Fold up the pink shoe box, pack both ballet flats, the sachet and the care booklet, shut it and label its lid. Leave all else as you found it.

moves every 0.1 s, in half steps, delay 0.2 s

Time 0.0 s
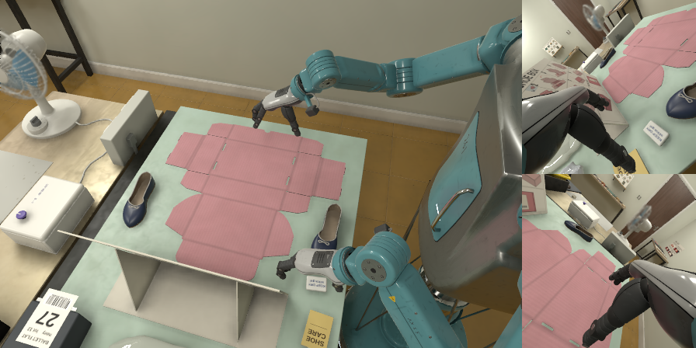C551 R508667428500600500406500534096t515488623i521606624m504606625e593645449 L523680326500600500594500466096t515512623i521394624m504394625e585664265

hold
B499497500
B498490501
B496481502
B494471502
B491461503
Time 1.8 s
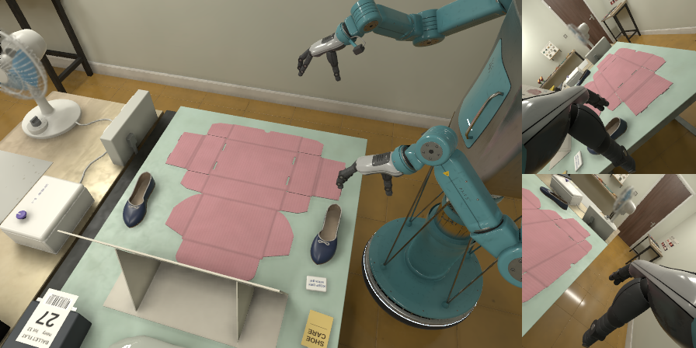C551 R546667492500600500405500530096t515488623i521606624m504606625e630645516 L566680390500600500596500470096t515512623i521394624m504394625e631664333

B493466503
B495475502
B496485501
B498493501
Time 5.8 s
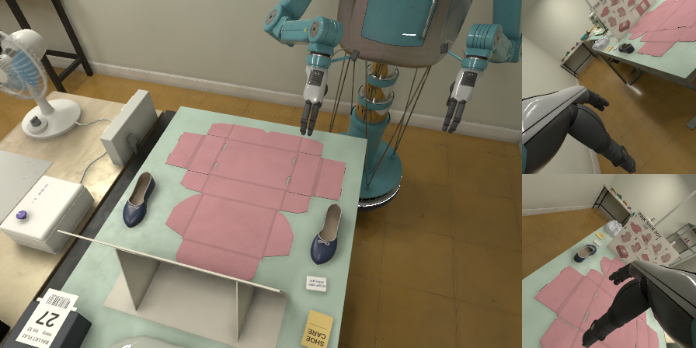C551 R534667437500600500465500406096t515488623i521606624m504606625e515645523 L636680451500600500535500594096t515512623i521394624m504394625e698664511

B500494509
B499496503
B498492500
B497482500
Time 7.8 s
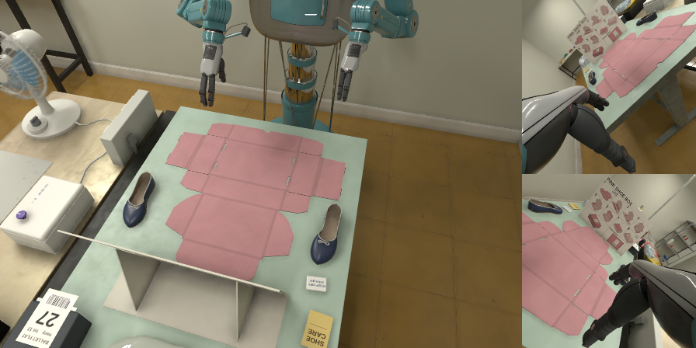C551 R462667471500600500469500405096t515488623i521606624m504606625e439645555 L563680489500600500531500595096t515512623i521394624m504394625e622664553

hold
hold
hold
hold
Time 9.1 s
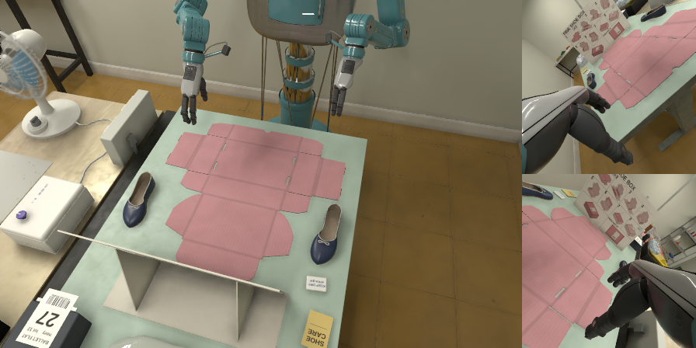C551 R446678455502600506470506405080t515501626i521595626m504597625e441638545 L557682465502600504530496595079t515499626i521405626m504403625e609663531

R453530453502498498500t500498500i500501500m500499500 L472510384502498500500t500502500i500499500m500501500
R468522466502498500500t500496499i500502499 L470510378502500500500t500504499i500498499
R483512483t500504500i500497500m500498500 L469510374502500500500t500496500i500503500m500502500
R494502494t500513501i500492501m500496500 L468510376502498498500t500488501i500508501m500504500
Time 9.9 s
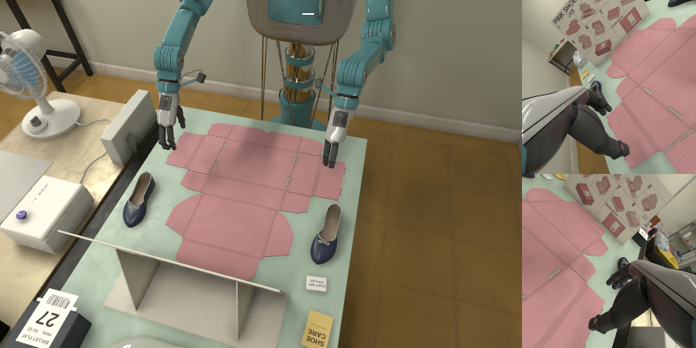C551 R433687443503599510472510404073t515504625i521592626m504593625e450624532 L545686418503599510529490595060t516487626i521415626m504411625e583639498

L497502484
hold
hold
L500502500
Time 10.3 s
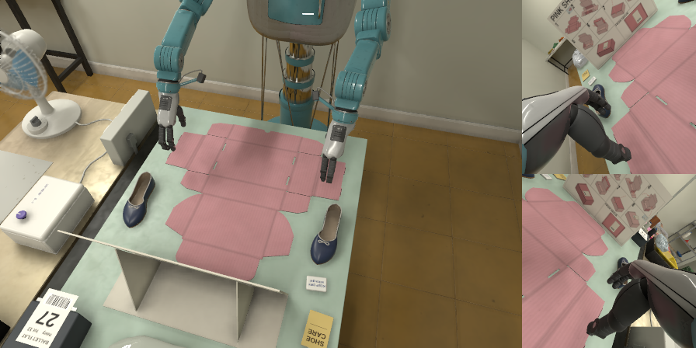C551 R434687443503599510472510404079t515500624i521594625m504594625e450624532 L544687411503599511528489595080t515500624i521406625m504406625e579632494

hold
hold
hold
hold
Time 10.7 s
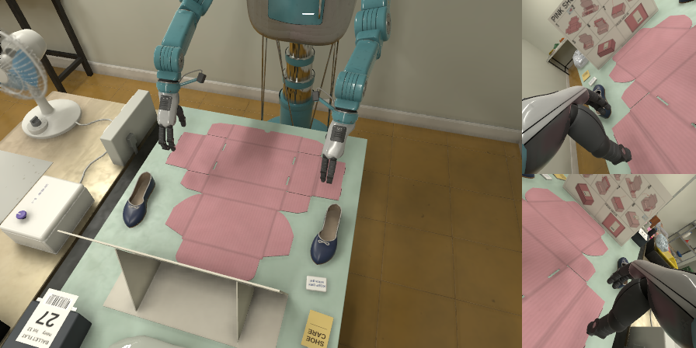C551 R434687443503599510472510404079t515500624i521594625m504594625e450624532 L544687411503599510528489595080t515500624i521406625m504406625e579633494

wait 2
R500500502
R500500506500502500500 L500500504 B502500501
R501502514 L499500512 B506500502
R501502520 L499500516500502500500 B509499503
R502502526 L499502518 B511498504
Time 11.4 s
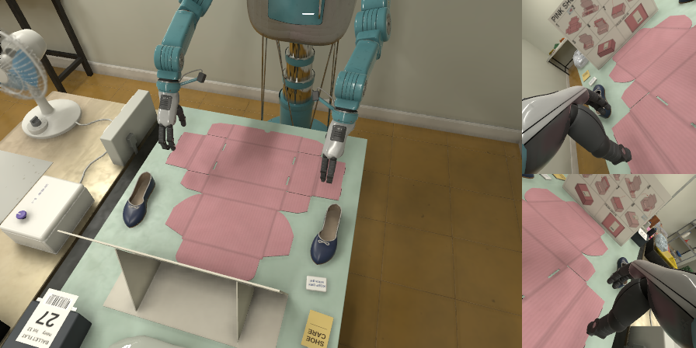C551 R434687443503599510472510405079t515500624i521594625m504594625e449625532 L544687411503599510528489595080t515500624i521406625m504406625e579633494

R502500532500502500500 L498500522500502500500 B513498505
R502500534 L500500526 B514498505
R502500532500502498500 L500502524500502500500 B513498505
R502500530500502498500 L500502522 B512498505
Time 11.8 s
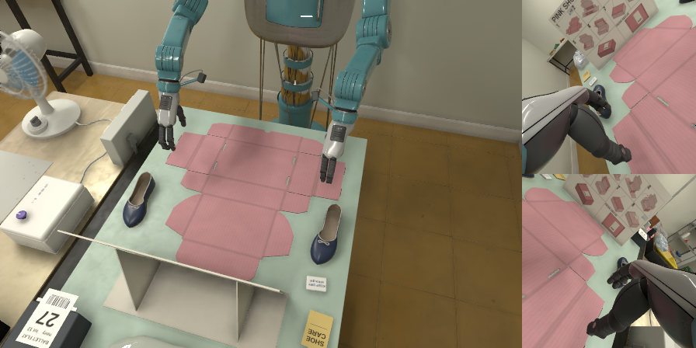C551 R433687443502600510472510405079t515500624i521594625m504594625e442632534 L543687410503599510528490595080t515500624i521406625m504406625e581638493

R502500528 L498498522500502500500 B511498504
R501500520502502500500 L499500516 B508499503
R499500512 L499500510 B505500502
R502498506
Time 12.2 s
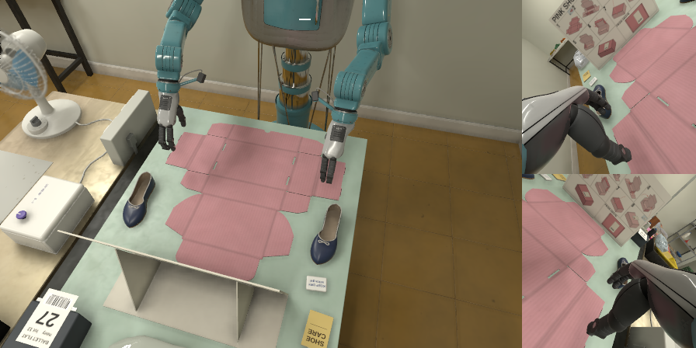C551 R433687443503599510472510405079t515500624i521594625m504594625e436638534 L543687410503599510528490595080t515500624i521406625m504406625e583643492

hold
hold
hold
hold
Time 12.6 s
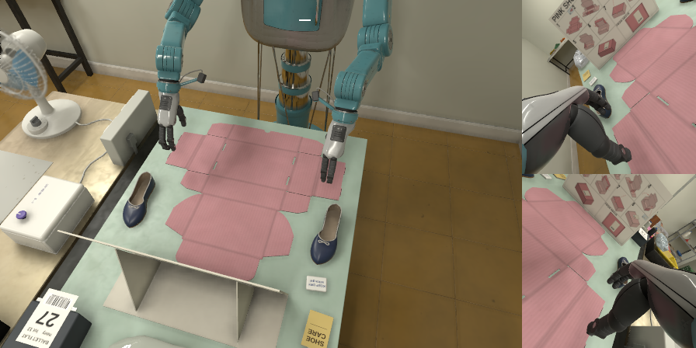C551 R434687443503599510472511405079t515500624i521594625m504594625e435638534 L544687411503599510528490595080t515500624i521406625m504406625e583644492

R497538490 L497538490
R495576482 L495576482
R496590478 L495590480
R495576482 L495578482
R498552496 L498552494
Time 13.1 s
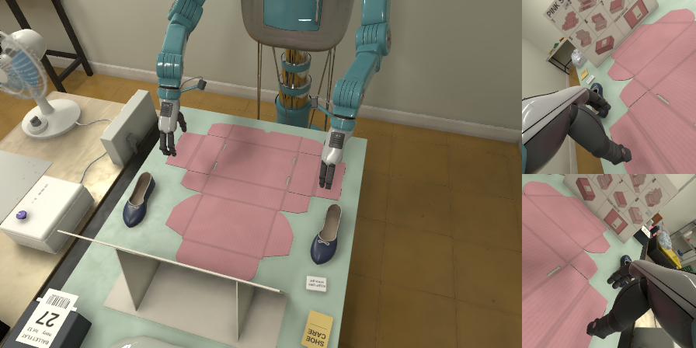C551 R433694442503599511472511405079t515500624i521594625m504594625e438638532 L543694409503599510528489595080t515501624i521406625m504406625e581643492

R501530508 L501530508
R505514516 L507514519
R506506524 L508506525
R512504535 L512504535
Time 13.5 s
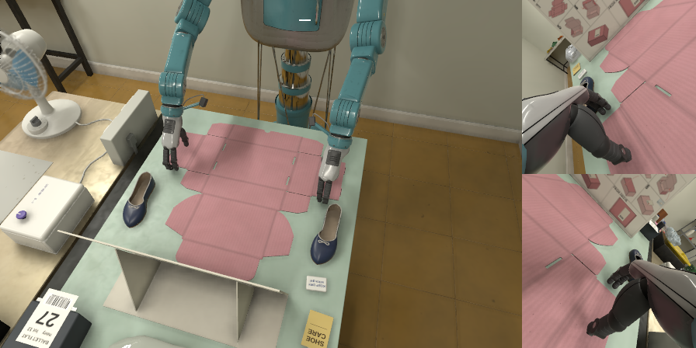C551 R433706440503599511472511405079t515500624i521594625m504594625e444638528 L543706407503599510528490595080t515501624i521406625m504406625e577640490

R513504547 L515504547
R518504565 L520504565i500501500e555550550
R524504582 L524504582
R526504590 L528504590
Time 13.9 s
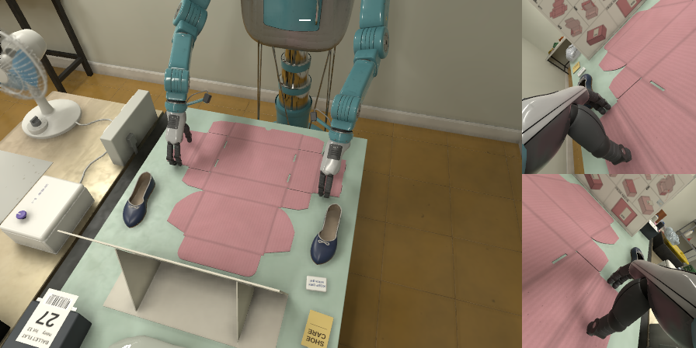C551 R435706448502600510472510405080t515500624i521595625m504595625e438647541 L545706415503600509528491596081t515501624i521405625m504405625e586651500

R528504592 L528504590m500501500
R526502592e470520582 L526504590
R526502588e473514574 L526502586504502498500
R519502567i500499501e482508557 L521502568
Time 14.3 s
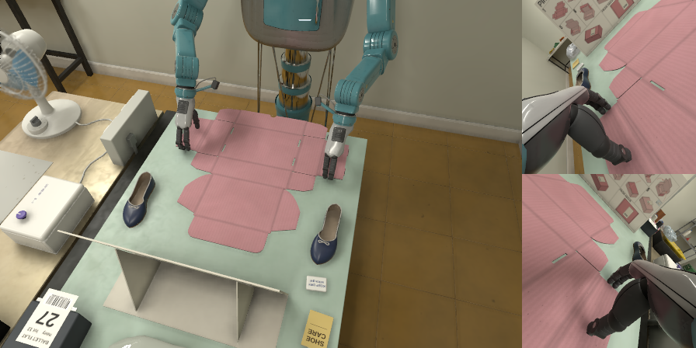C551 R440706463502600509472509405080t515500624i521595625m504595625e433652554 L550706431502600508528491596081t515501624i521405625m504405625e595659511

R515504545e489504537 L515504545
R510504533 L510504533
R508500529t500504500i500498500m500497500 L508500527t500502500i500499500m500499500
R503484514t500510500i500492500m500491500 L505484514
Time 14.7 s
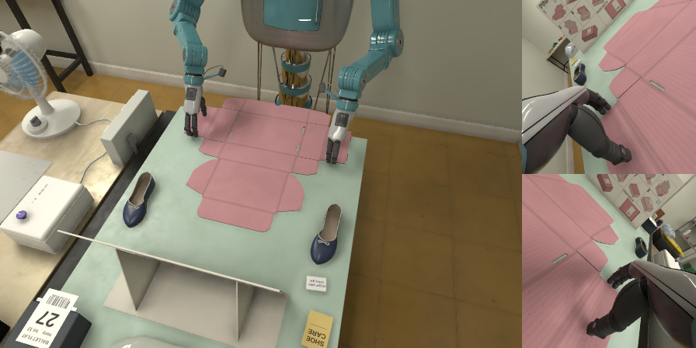C551 R444706477502600509472510405080t515500624i521595626m504595625e429654567 L554706445503600509529490595080t515501624i521405625m504405625e603663521

R498468500502502494500t500513500i500490500m500488500 L498464502500504500500i500499500m500499500
R493462491504512474500t500513500i500490500m500488500 L490444503494526500500
R492468495507522452500t500504500i500490500m500493500 L479438521488550499500m500499500
R489472491510528441500t500503500i500496500m500495500 L458452551486564499500
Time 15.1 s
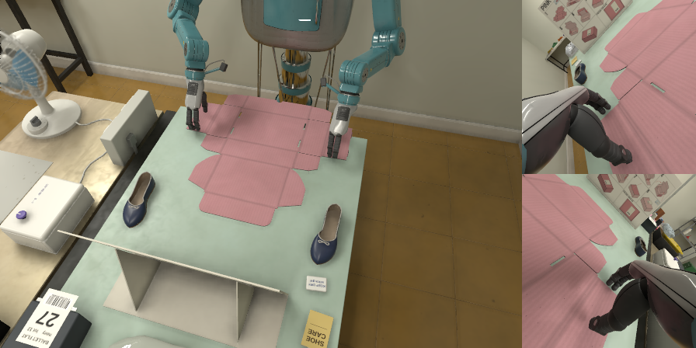C551 R445702480506599510471512405060t515510624i521586626m504584625e427653569 L555701448503600509532491594083t515503624i521404625m504405625e606663522

R485474485510528439500t500503500i500495500m500496500 L437476578486566499500
R484482473510528439500 L424494591486566499500
R483494463510528441500t500505499i500495499 L421504595484566499500
R483502461508530440500t500501500i500499500 L423510593484566499500
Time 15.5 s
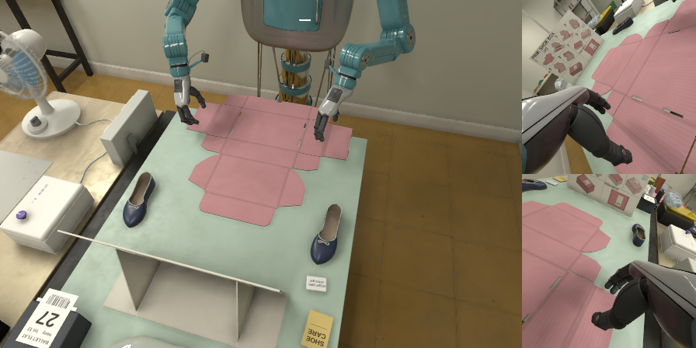C551 R444697479542590512463529412049t515515624i521579626m504578625e426652567 L547693457506600498565498576084t515503624i521404625m504404625e612661523

R483508463508530440500 L423512593486566499500
R484510467510530439500i500501500 L422518589486566499500
R488510471510528441500 L422522585486566501500
R490512475508528440500 L429530573486566501500
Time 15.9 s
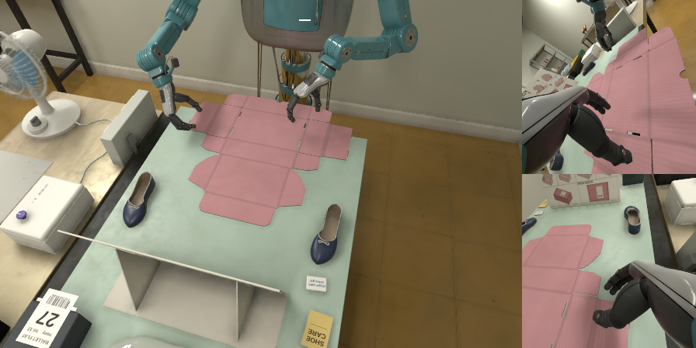C551 R442695470582558503464554424044t515517624i521576626m504576625e430651556 L529695478502598482595504532084t515503624i521404625m504404625e613662525

R491512479508528444500 L440536558486564499500
R495510486507522456500 L455532539488556499500
R496508494506514472500 L470522524490542499500
R498504498503506488500 L485512511494524500500
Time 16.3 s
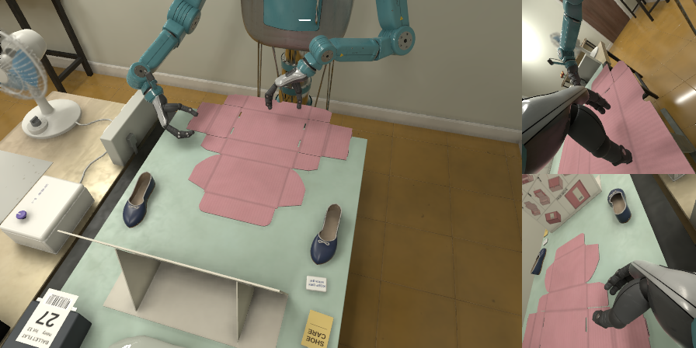C551 R440696465597524490476570433044t515517624i521576625m504576625e433649549 L516700491493596474600504491084t515503624i521404625m504404625e610661522

hold
hold
hold
hold
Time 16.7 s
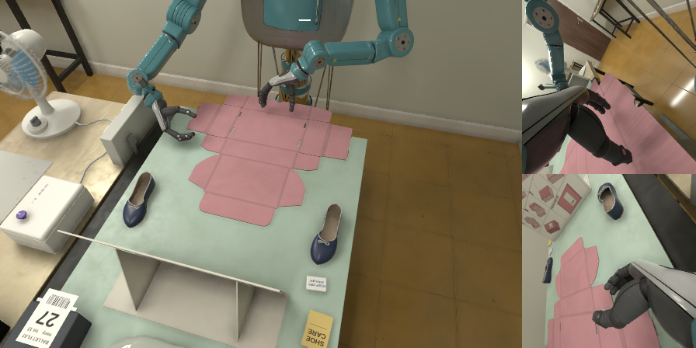C551 R440696464598511484481574436044t515517624i521576625m504576625e433647545 L511703494488595471596503471084t515503624i521404625m504404625e608660518

hold
L500514498
L500528496
L498530498
L500524500
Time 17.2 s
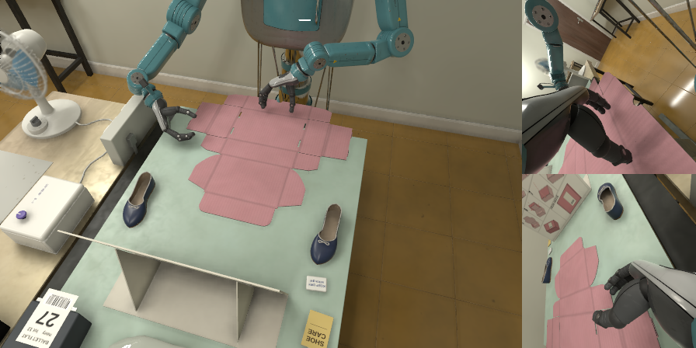C551 R440696464598512484481574436044t515517624i521576625m504576625e433647545 L511706493488595471596503471084t515503624i521404625m504404625e607661518

L500522500
R504500498 L500522500
R522500494 L500518498
R545500487 L500512498
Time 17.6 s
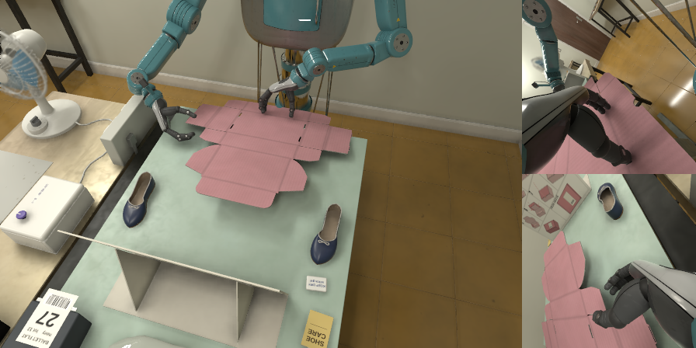C551 R440696464598512484481574436044t515517624i521576625m504576625e433647545 L511710493489595471596503471084t514503624i521404625m504404625e607661519

R566500478
R580500473 Lt502499501
R586498472
R580498475500502500500 L500498500t502501500i500498500m500498500
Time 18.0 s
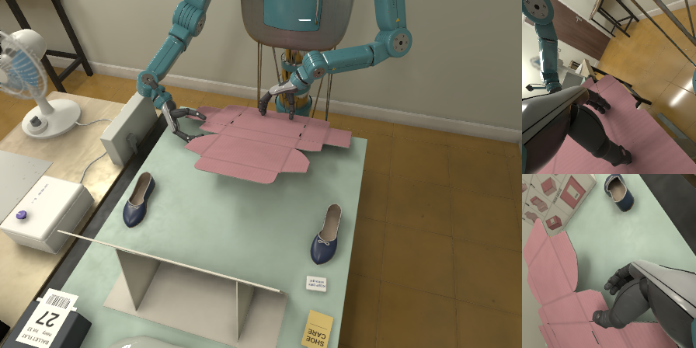C551 R450696460598512484481574436044t515517624i521576625m504576625e437650547 L511712493488595471596503471084t514503624i521404625m504404625e607661519

R551500485 L500480500500500502500t502507499i500492500m500492500
L494462496494500504500t502509499
L474462470477500508500t501509498
L450472444463500513500t499503499
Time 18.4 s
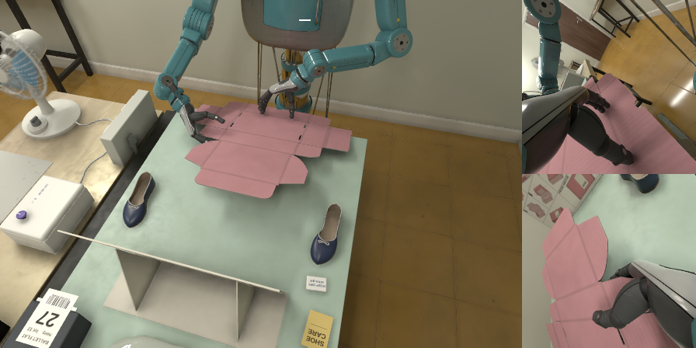C551 R464696456598512483480574436044t515517624i521577625m504576625e444655548 L511708493488594469596503471096t516509624i521396625m504397625e607661519

L439480430455498515500t499499500
Ri500499500 L441484432455498515500
R502502500492496505500 L457500449465498512500
R504504502485494511500 L476518468479500507500t499500500
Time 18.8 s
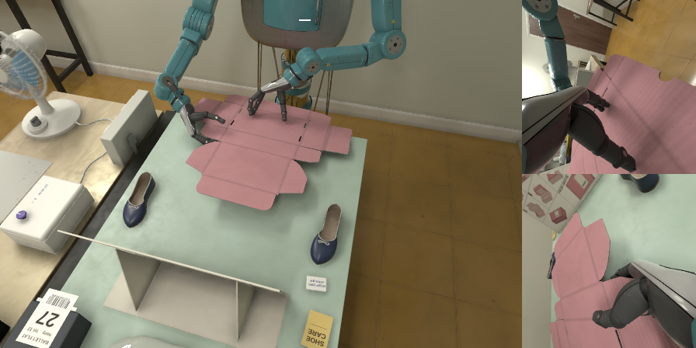C551 R464696456598512483480574436044t515517624i521577625m504576625e444655548 L501703481481583447596504471096t516511623i521398625m504396625e602662518

R506504504481492515500 L491530483
R504504506477492516500 L497530492
R507502509473492518500i500496500 L500530494t501497501i500498499
R511498511471492520500i501493500 L502528494
